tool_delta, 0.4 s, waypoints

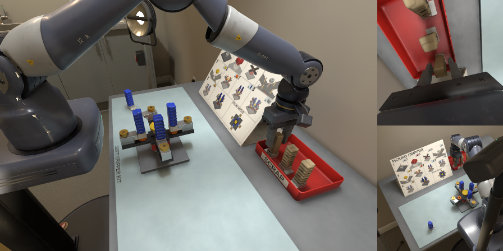R 256 400 440, 0 100 1, -96 1 -29, 40. Base. Camera 466, -2 61 80, 100 3 0

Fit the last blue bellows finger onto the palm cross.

R499500412500500502500
